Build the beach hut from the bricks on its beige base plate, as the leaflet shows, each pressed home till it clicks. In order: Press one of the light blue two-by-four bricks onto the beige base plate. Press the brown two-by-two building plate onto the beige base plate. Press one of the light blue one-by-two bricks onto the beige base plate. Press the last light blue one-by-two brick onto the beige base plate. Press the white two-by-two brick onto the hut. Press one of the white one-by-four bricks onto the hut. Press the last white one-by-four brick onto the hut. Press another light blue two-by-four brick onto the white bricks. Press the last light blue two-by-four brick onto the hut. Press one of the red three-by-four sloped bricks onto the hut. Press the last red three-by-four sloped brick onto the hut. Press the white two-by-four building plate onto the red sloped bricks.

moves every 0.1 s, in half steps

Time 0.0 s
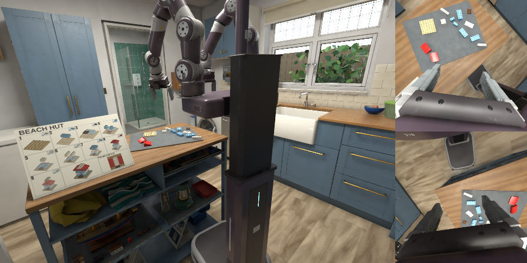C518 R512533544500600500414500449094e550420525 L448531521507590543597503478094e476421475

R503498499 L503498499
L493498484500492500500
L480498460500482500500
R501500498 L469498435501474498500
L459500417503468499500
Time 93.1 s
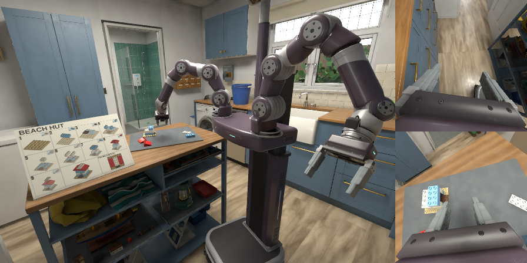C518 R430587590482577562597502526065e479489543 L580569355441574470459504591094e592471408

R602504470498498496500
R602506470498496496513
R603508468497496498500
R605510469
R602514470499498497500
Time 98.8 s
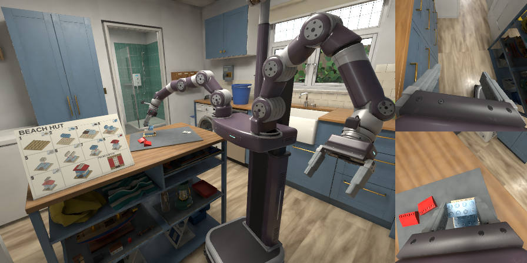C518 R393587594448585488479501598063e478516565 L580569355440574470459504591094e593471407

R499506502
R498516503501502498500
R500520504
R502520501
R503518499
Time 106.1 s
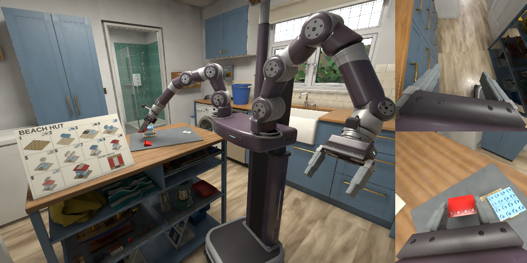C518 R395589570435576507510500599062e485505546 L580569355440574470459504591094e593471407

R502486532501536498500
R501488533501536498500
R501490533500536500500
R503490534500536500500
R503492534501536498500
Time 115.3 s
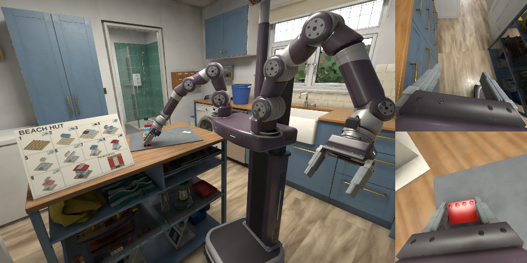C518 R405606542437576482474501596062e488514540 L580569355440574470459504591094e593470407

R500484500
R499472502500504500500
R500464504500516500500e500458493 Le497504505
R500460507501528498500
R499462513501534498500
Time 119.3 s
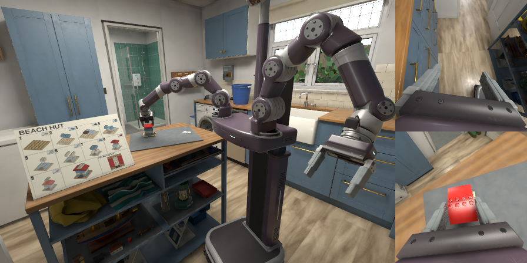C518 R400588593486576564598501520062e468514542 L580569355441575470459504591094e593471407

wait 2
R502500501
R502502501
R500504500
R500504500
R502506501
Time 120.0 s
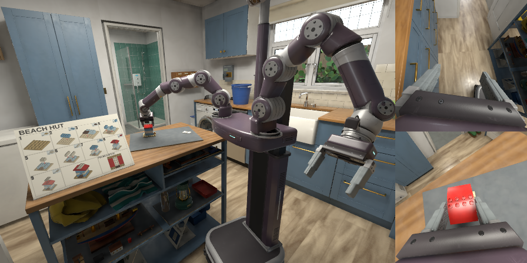C518 R400589593486576564598501520062e468514542 L580569355441575470459504591094e593471407

R502510501498500499500
R503516499
R504522500
R504530500497500498500
R506536501494500494500
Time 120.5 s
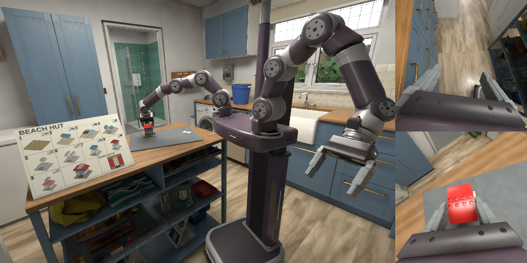C518 R400590593485575564598502520062e467516542 L581569355440574470459504591094e593471407

R506538501
R506538501
R506540501
hold
hold
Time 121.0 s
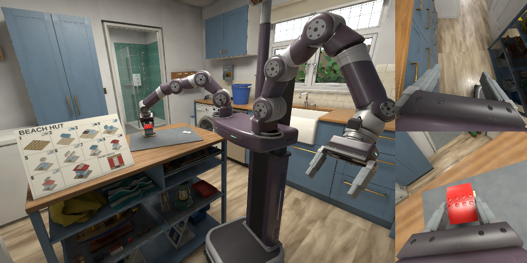C518 R400590593485576564598502520062e467516543 L581570355440574470459504591094e593471407

R504520500497500498500
R502504501498500499500
R502500501500500500500
R502500501500500500513
hold
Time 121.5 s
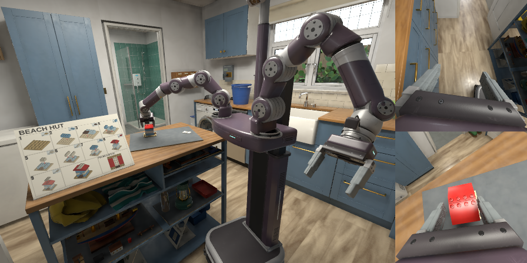C518 R400591593485576564598502521075e468515542 L580569355441575470459504591094e593471407

hold
hold
R500496500
R500478500
R504460500500498500500
R528462503496486500500
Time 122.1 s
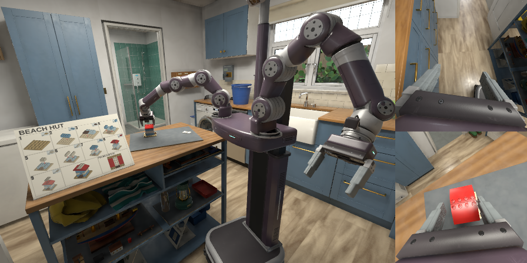C518 R400586593485576564598502521075e469512542 L580569355441575470459504591094e593471407

R554474507490474497492
R569484509489468496500
R574492509489468496495
R577498508490468494500
R579502508491466495495
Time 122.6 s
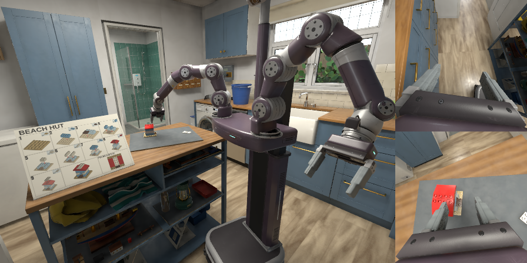C518 R418582595471581550588502548062e486495545 L580569355441574470459504591094e593471407

R584504508491466495500
R586504507494466494495
R590506509496468495500
R593510509497468498496
R594514510498470499500
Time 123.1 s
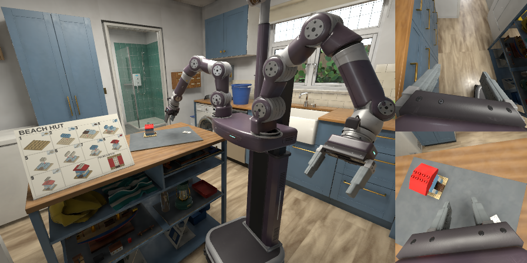C518 R442584597459584536568502573048e502484549 L580569355440574470459504591094e593471407

R593518509500472500500
R592522506502474501500
R590528505502476504500e543504521
R582538507503482507500e532512533
R570546507503486507500e524520542
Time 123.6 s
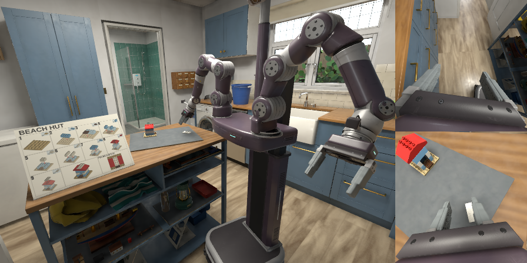C518 R467591599449582527549502587048e515483555 L580569355440574470459504591094e593471407

R546548504504490505500e513528540
R524544503504494505500e507534527 Le500500500
R509526501
R503508499
hold
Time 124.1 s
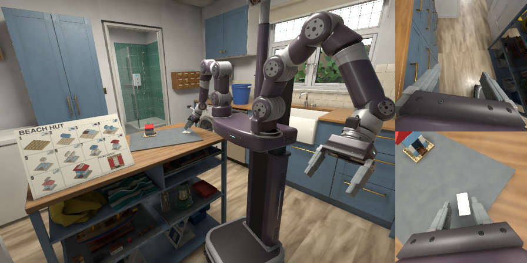C518 R474600599444579526544502590048e517490562 L580569355440574470459504591094e593471407

hold
hold
hold
R497500501
R495500501
hold
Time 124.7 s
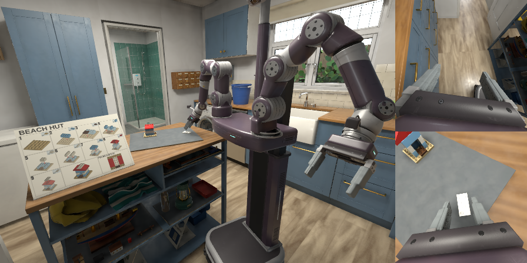C518 R473599600445579526544501590048e517490562 L580569355440574470459504591094e593471407

hold
hold
R494518506
R489534510
R488536509
R490528506
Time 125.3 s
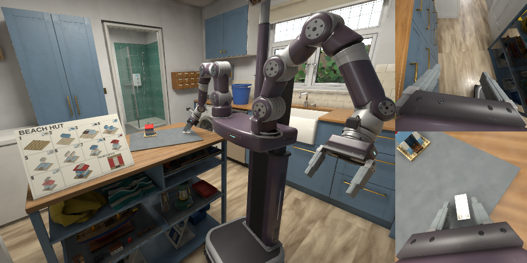C518 R472605601445579526544502590048e514495565 L580569355440574470459504591094e593471407

R492518502
R495510501
hold
hold
hold
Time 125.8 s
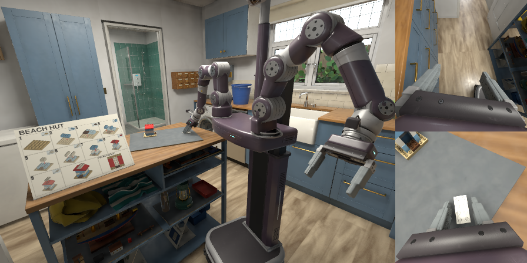C518 R470608602445579526544501590048e513498566 L580569355440574470459504591094e593471407

R500500500500500500471
hold
hold
hold
R498496499
R498486499
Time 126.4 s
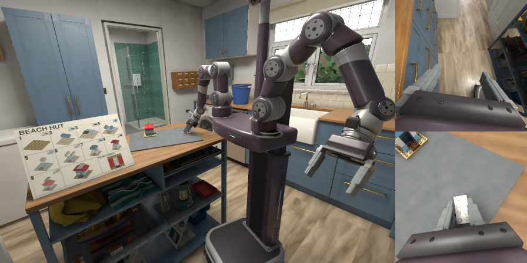C518 R471608602445579526544501590031e513497566 L580569355440574470459504591094e593471407

R496470500
R485446498500492500500
R471428494500482500500
R448430490500476500500
R428442488498474499500
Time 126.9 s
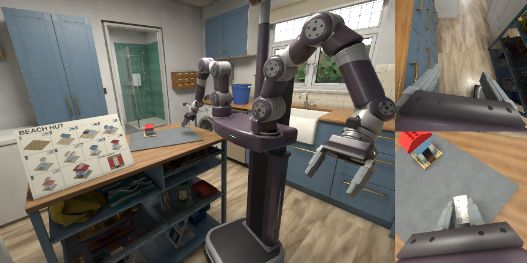C518 R464593601442579521534501594031e513486562 L580569355440574470459504591094e593471407

R415454487498474499500
R410464486499476502500
R407470484499476502500
R405476483499476502500
R405482483499476502500
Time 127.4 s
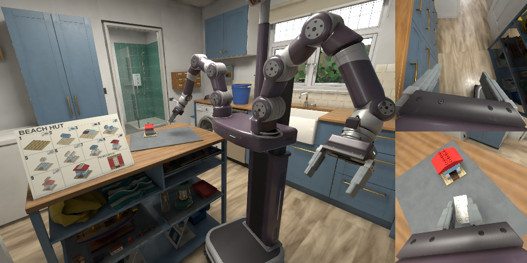C518 R440583597440580506512501599031e501481563 L580569355440574470459504591094e593471407

R405486483501476503500
R405490483501476503500
R405492483499476502500
R407498484499478502500
R416504485501480503500
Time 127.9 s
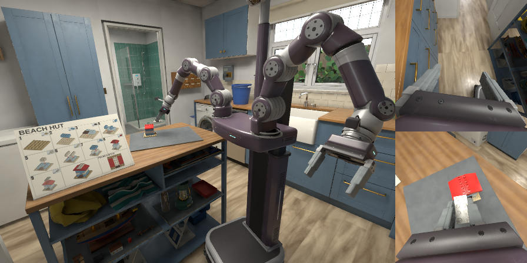C518 R414581592440580492489502599031e487487566 L580569355440574470459504591094e593471407

R437510488501484503500
R458514492500488500500
R481510496
R494502499501498503500
hold
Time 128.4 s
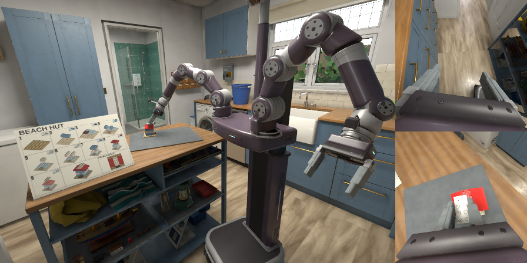C518 R404584591440579487480502598031e480493567 L580569355441574470459504591094e593471407

hold
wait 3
R503498499
hold
hold
hold
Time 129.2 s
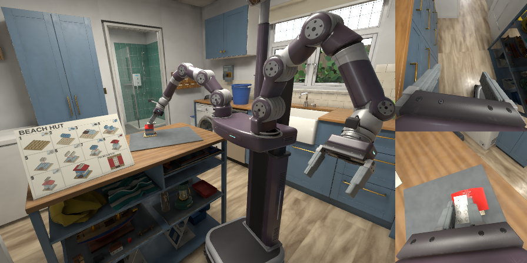C518 R404584591440579487480501598031e481493567 L580569355440574470459504591094e593471407

R490500506501496498500
R478502513503492499500
R475504515
R477504514
R486502508
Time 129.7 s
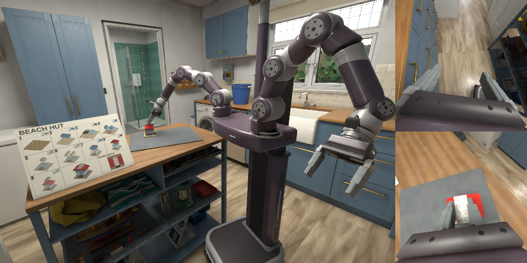C518 R399585594441580485477501597031e478498569 L580569355440574470459504591094e593471407

R493500503
hold
hold
hold
R502500501
R502502501
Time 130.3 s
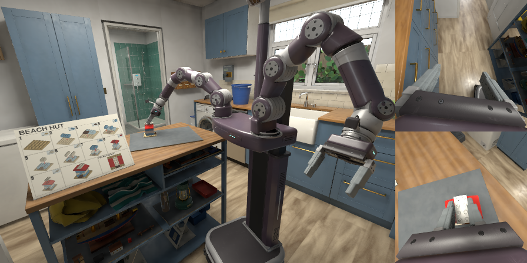C518 R399585594441579486477500597031e477499570 L580569355440574470459504591094e593471407

R501504498
R501504498
R501506498501500498500
R503510499
R503516499
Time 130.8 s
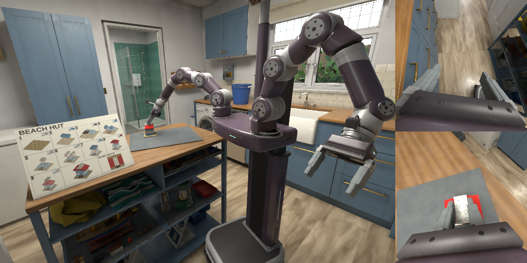C518 R399586594441580486477500597031e477499570 L580569355440574470459504591094e593471407

R502522497499500497500
R502530497499500495500
R502536497500500493500
R503538495
R503540495
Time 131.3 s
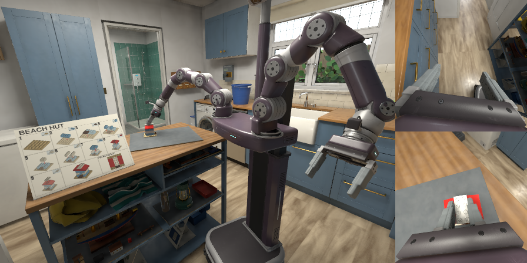C518 R399587594441580487477499597031e476500570 L581570355440574470459504591094e593471407

R503540495498500492500
hold
hold
hold
R504520498499500497500
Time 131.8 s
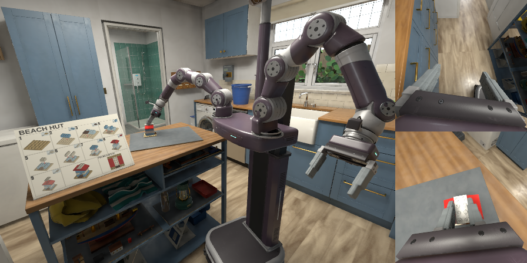C518 R399587594441580487477499597031e476501570 L581570355440574470459504591094e593471407

R503504499501500498500
R500502500
R500500500501500498512
R501500498500500500500
R503502499
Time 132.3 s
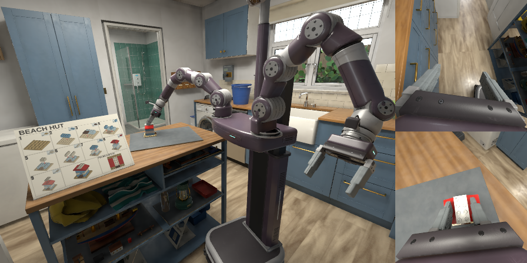C518 R399587594441580487477499597043e477500569 L580569355440574470459504591094e593471407

hold
R500496500
R500484500
R505470499500500500521
R524452498500508500500
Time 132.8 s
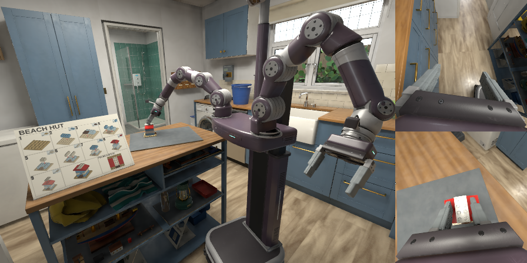C518 R399584595441580487477499597043e478497569 L580569355441574470459504591094e593471407

R547442495500514500540
R570452493500516500521
R585466490498518499511
R589478490499518497500
R588488492499516497500
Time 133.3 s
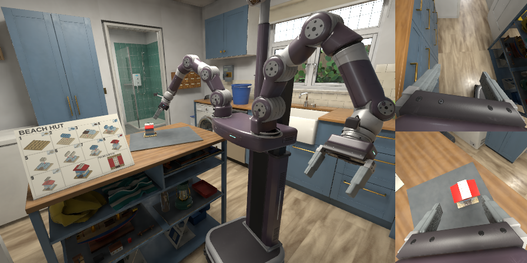C518 R418573593440580497493499600094e492480562 L580569355441574470459504591094e593471407

R577494492498514499500
R560498494498512499500
R534502497
R511502497
R501502498499500497500
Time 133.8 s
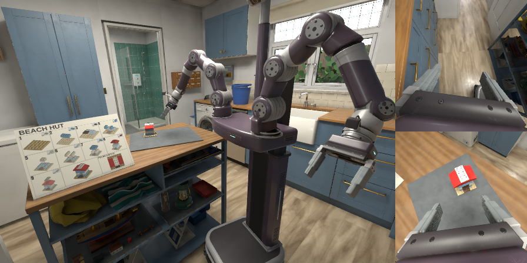C518 R431572591439580501501500600094e500475559 L580569355440574470459504591094e593471407

hold
hold
hold
hold
hold
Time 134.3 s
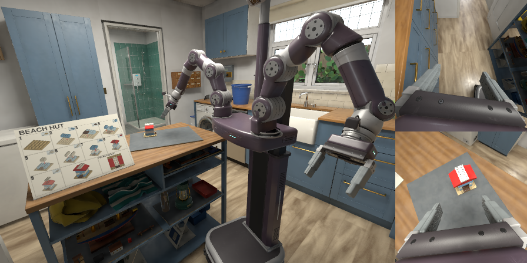C518 R431572591440580501501500600094e499475559 L580569355440574470459504591094e593471407

hold
hold
hold
hold
hold
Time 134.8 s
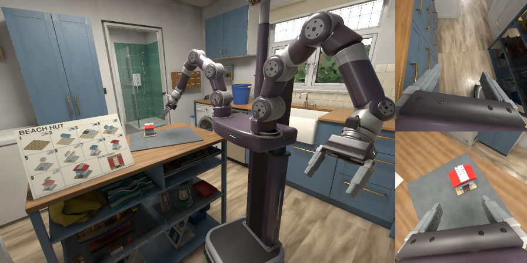C518 R431572591440580501501500600094e499475559 L580569355440574470459504591094e593471407

done
